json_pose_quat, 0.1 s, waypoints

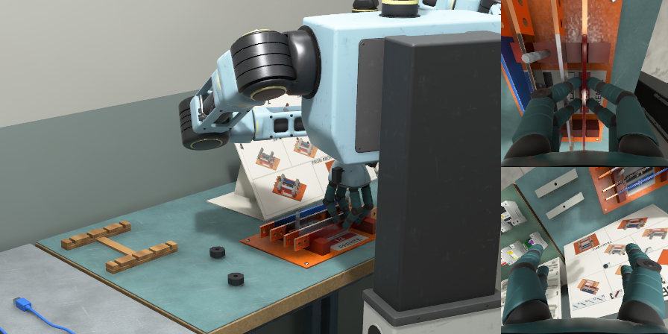R 519 -180 1139, 0 0 -100, 0 100 0, 112, tips 19 -66 131, 19 66 131, -19 66 131, -19 -66 131. L 286 -37 893, 1 -1 -100, -91 -41 0, 5, tips 19 10 130, 19 -11 131, -19 -11 131, -19 10 131. Base. Camera -1163 702 1511, 90 -32 -30, -34 -94 0
{"right": {"position": [0.519, -0.180, 1.139], "rotation": [0.001, 0.000, -1.000, 0.000], "gripper": 0.112, "thumb": [0.019, -0.066, 0.131], "index": [0.019, 0.066, 0.131], "middle": [-0.019, 0.066, 0.131], "ring": [-0.019, -0.066, 0.131]}, "left": {"position": [0.286, -0.037, 0.893], "rotation": [0.003, 0.839, -0.544, 0.005], "gripper": 0.005, "thumb": [0.019, 0.010, 0.130], "index": [0.019, -0.011, 0.131], "middle": [-0.019, -0.011, 0.131], "ring": [-0.019, 0.010, 0.131]}, "base": [0.000, 0.000, 0.000]}

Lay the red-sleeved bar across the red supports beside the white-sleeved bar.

{"right": {"rotation": [0.000, 0.000, -1.000, 0.000]}, "left": {"position": [0.286, -0.037, 0.896]}, "base": [0.000, 0.001, 0.000]}
